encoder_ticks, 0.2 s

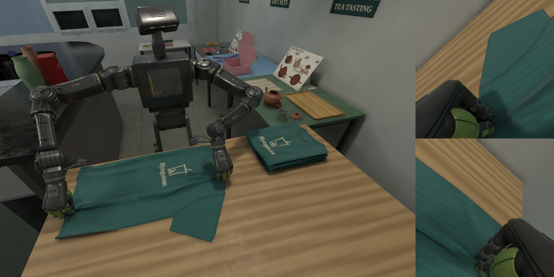R joints 89 70 -115 84 75 -29 27, 534 -453 816, 1 0 -100, 100 -1 1, 0, tips 14 38 124, 20 50 126, 5 49 125, -12 47 122, -28 49 110. L joints 67 42 -86 102 36 -67 70, 534 157 816, 1 0 -100, -100 0 -1, 0, tips 15 -39 125, 21 -51 126, 3 -50 125, -13 -47 122, -27 -49 110. Torso joints 390. Base. Camera 1055 -17 1488, -76 18 -63, 26 97 -3
3061,2842,738,3004,2898,1723,2357,0,14,38,124,20,50,126,5,49,125,-12,47,122,-28,49,110,2815,2526,1070,3213,2457,1286,2848,0,15,-39,125,21,-51,126,3,-50,125,-13,-47,122,-27,-49,110,390,0,0,2048

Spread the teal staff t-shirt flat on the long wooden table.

3060,2841,737,3001,2903,1719,2351,0,19,71,108,19,30,116,5,40,121,-12,47,122,-28,50,110,2813,2526,1069,3213,2457,1286,2849,0,19,-77,106,19,-30,116,5,-42,120,-13,-47,122,-27,-49,110,390,0,0,2048
